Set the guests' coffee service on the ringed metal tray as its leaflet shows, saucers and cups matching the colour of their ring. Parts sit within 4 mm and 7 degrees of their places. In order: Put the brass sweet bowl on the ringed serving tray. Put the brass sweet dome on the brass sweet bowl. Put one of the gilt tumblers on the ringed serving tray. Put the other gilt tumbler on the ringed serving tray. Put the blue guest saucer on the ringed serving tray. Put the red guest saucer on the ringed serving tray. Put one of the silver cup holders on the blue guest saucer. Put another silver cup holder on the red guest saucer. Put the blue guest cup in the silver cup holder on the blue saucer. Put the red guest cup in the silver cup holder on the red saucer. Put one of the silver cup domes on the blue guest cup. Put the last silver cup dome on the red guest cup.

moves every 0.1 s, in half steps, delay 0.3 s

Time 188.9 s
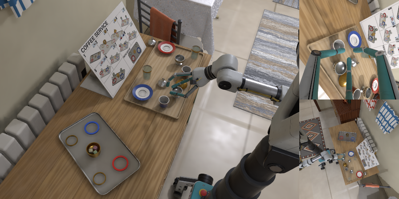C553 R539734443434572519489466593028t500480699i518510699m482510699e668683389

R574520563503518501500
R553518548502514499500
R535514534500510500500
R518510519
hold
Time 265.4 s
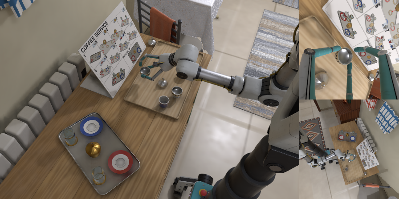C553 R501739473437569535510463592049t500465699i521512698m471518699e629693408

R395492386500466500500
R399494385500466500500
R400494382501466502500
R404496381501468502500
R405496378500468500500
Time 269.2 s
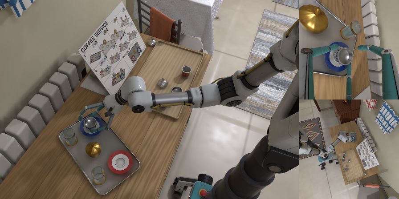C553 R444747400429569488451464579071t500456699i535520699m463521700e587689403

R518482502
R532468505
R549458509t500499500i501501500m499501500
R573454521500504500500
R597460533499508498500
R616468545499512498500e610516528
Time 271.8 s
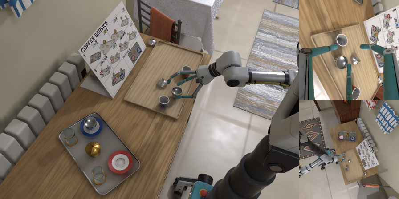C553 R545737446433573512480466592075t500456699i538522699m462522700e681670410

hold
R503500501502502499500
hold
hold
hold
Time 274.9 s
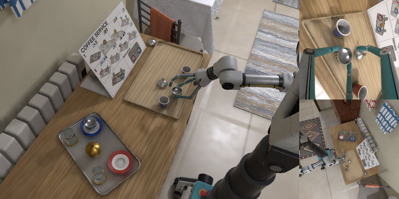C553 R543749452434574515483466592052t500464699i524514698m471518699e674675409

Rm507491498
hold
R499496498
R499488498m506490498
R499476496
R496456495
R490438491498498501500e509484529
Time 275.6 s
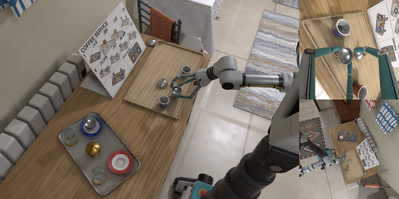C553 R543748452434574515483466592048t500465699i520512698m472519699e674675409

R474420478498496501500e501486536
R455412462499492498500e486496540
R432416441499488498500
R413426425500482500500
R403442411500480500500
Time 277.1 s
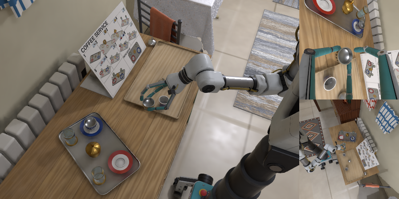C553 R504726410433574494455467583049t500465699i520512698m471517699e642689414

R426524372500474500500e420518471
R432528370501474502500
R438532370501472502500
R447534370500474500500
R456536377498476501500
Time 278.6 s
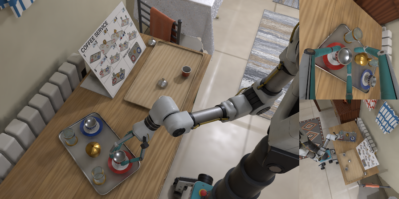C553 R480742358439574471429467563049t500465699i520512698m471517699e612695398

R504504499501500502500
R504512500
R506518500503500501500
R504520500
R504518499
R501514497
R501510497
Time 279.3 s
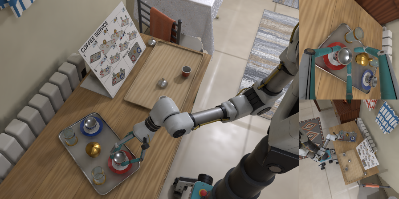C553 R480744358439573471430466562049t500465699i520512698m471517699e613695398

R501508497t500506499m505493499
Rt500502500m502498500
Rt500499500m499500500
Rt500498500i501501500m499500500
Rt500498500i502501500m498500500
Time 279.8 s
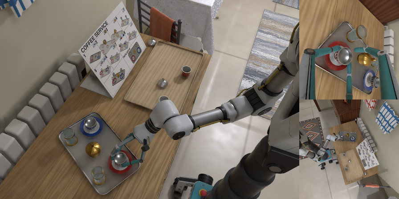C553 R480747358439574471430466562049t500465699i520512698m470518699e614695398

Rt500498500i503502500m498501500
Rt500495500i507504501m495502500
Rt500493500i514508501m493503500
Rt500496500m495502500
Ri509505501
hold
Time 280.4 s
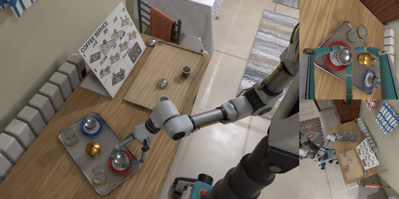C553 R480747358439574471430466562060t500459699i525515698m466520700e614695398

hold
R507490502
R515482505
R528466512
R541454523500502500500t500503500i498499500m503499500e538496530
R554452545501508502500i496497500m505497500e558494538
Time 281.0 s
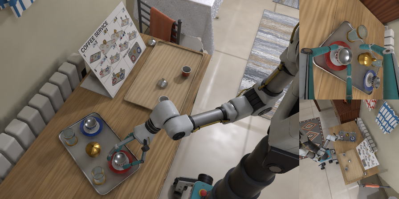C553 R481747358439574471430466562073t500457699i537521699m463521700e614695398

R568458570501514502500t500507499i491495498m510495498e579490542
R582470595499518503500t500501500i498499500m502499500e598486541
R588476610499522503500i502502500m497501500e610480541
R593482616499524503500
R594486620500526500500
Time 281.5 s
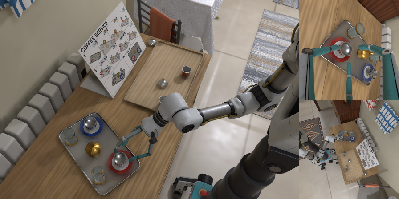C553 R488740365438573473432465564064t500460699i533519699m468519699e622695403

R594490620500526500500
R593492623501526502500
R593496623501528502500
R591498623501528502500
R591500623501528502500e600444521
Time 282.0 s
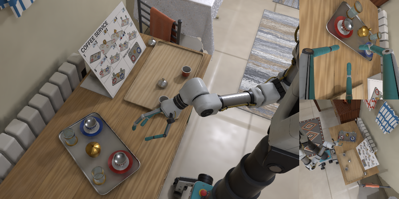C553 R505737388433573483443465574067t500460699i534520699m465520699e643690410

R590502621501528502500
R587504618501526502500
R580506612501524502500
R570508597501522502500
R556508583503518501500
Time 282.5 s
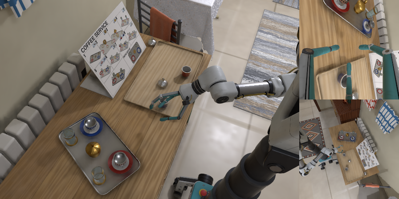C553 R524737416430572496459465584067t500460699i534520699m465520699e667678415

R541510561502514499500
R525512542502510499500
R513508523
hold
hold
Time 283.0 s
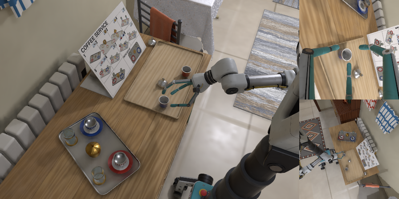C553 R536738434430571505470465589067t500460699i534520699m465520699e675672415

R500500500
hold
hold
hold
hold
hold
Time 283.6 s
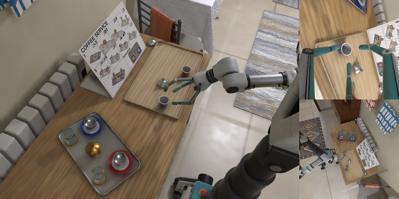C553 R537739436430571506472465589067t500460699i534520699m465520699e676672415

R497500497
hold
hold
R499498498
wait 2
R489508498
R477520501498502501500
R466530500
R462534502
R464534501500500500500
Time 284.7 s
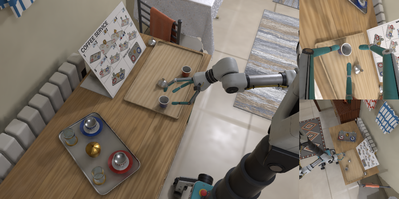C553 R536740436430571506472465589067t500460699i534520699m465520699e674673414

R468530502
R475522501
R481518501
R487512499
R490508497
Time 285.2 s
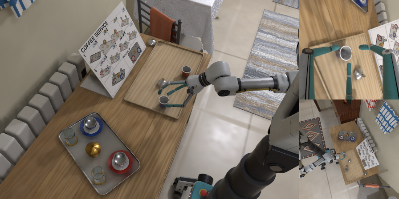C553 R530747437430571506473465590067t500460699i534520699m465520699e667678414

hold
hold
R497500499
Rt500502500i498499500m502499500
Rt500508500i493496500m507496500
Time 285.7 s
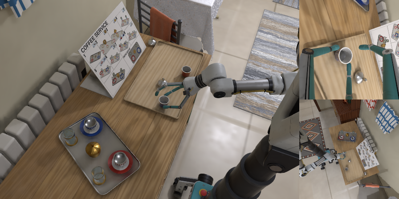C553 R527749437430571506473465590067t500460699i534520699m465520699e665680413

Rt500502500i500499500m501500500
Rt500505499i494496499m507497499
Rt500502500i499499500m502499500
Rt500504500i496498500m504498500
Rt500498501i497498501m499500501
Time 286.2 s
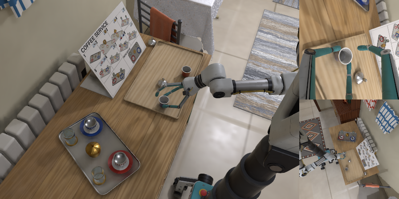C553 R527749437430571506473465590059t500464699i531518699m469518699e665680413

hold
Rt500501500i500500501m501499500
Rt500507499i496498499m507496499
Rt500509498i493496498m510494498
Rt500501500i497499500m502498500
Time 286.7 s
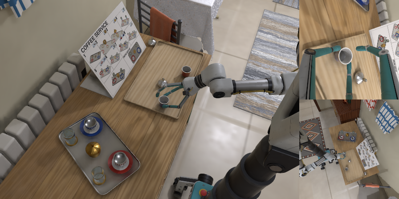C553 R527749437430571506473465590054t500464700i526515699m470517700e665680413

Rt500504499i495497499m506494498
Rt500505499i495497499m507492498
Rt500508498i493496498m509492497
Rt500508499m508492498
Rm507491498
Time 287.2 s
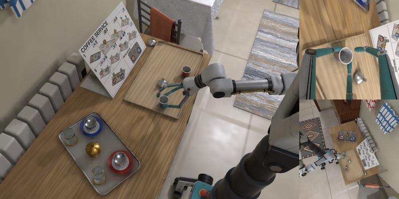C553 R527749437430571506473465590045t500467699i519511698m473517699e665680413

hold
hold
R501488497
R499476496
R484464491500498500500
R463458482500496500500
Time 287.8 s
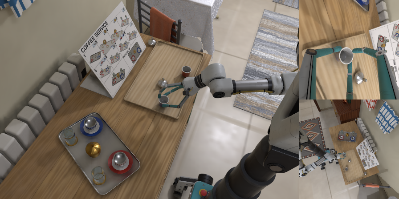C553 R527749437430571506473465590041t500468699i515509697m474518699e665680413

R433456470500494500500m506489498
R409458460500492500500e426528525
R387460452500490500500
R374464446500488500500
R366466443500486500500
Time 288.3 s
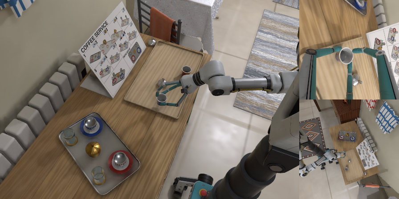C553 R523744435430571505471465589041t500468699i515509697m474518699e662681415

R363468440500486500500
R363470440500486500500
R362472438500486500500
R363474440500486500500
R363476440500486500500
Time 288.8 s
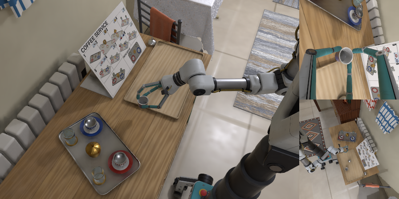C553 R497737424430571499464465587041t500468699i515509697m473517699e635689417

R362478438500486500500
R362480438500488500500
R367484440500488500500
R376488446500488500500
R393492452500490500500
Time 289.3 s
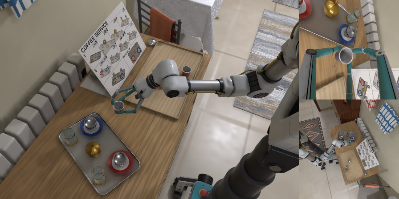C553 R473733413430571493457465583041t500468699i515509697m473517699e614691415

R411498460501492502500
R439506470501494502500
R465514482e464488497
R484512491e482494503
hold
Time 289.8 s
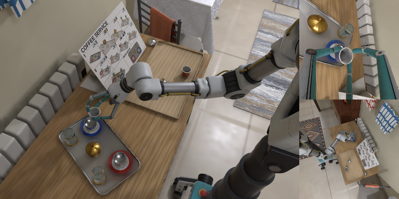C553 R448732402431571488451465580041t500468699i515509697m473517699e588688410

hold
hold
hold
hold
hold
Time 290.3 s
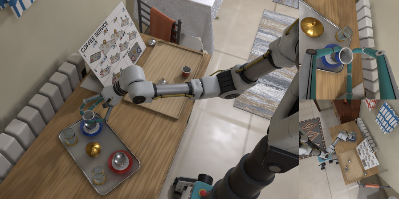C553 R444734400431571487450465579041t500468699i515509697m473517699e586687410

R504496499
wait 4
R500510496
R502520495499500498500
R502530495
R502532495
R501528497
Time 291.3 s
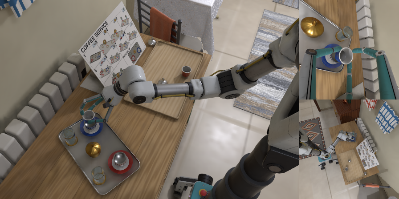C553 R445735400431571487450465579041t500468699i515509697m473517699e586687410

R501526497
R501518497
R501514497
R501510497
R501508497t500505499m505492499
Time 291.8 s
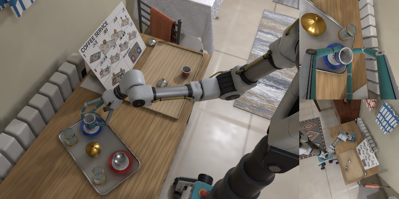C553 R445741400431571487450466579041t500468699i515509697m473517699e586688408

Rt500502500m502497500
Rt500499500i501500500m499500500
Rt500498500i501501500m499501500
Rt500498500i502501500m498501500
Rt500498500i503502500m498501500
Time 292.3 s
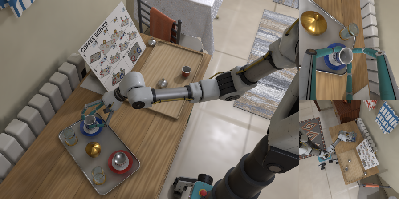C553 R445743400431571487450466579043t500467700i515509697m472518700e586688408

Rt500495500i507504501m495502500
Rt500494500i515508502m495502500
Rt500497500i514508502m497501500
Ri510506501
hold
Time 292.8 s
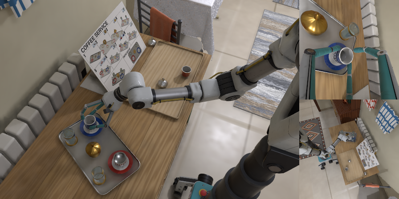C553 R445743400431571487450466579052t500463699i521512698m468519700e586688408

hold
R508490499
R516482502
R530468505i501500501
R545458510500502500500t500499500i502501501m499500500
R565456524500508500500
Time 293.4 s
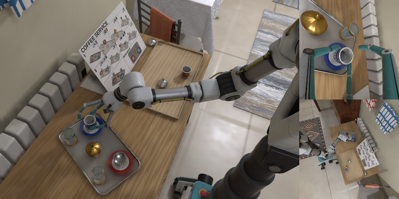C553 R445742400431571487450466579065t500461699i533519699m466520700e587688408

R584464540500514500500
R602474557500520500500
R612482568502524499500e610516513
R618486572502528499500e615512509
R622490575502530499500
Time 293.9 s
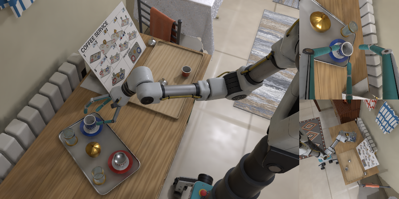C553 R454736404431571489452466581067t500460699i535520700m466520700e595690411

R622492575500530500500
R622496577500530500500
R622498575502528499500
R622498577502530499500
R622498575502530499500
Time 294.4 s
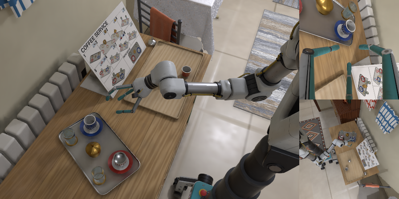C553 R478734420430572503469466589067t500460699i535520700m466520700e621693412

R620498577502530499500e603486483
R620500577502530499500e601482484
R620502577502530499500
R620502577502530499500
R620502576502530499500
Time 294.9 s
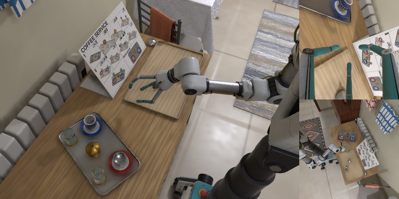C553 R499734435432572515485466593067t500460699i535520700m466520700e638691409

R620502577500530500500
R620504577502530499500
R619504578502530499500e573470473
R619506578502530499500
R617506579502530499500
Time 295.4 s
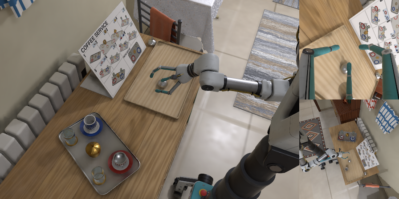C553 R525735453437572529505466594067t500460699i535520700m466520700e658686403

R617506579499530498500
R612508577499528498500
R606508573501526497500
R591510563502524499500e529482482
R575510554502520499500
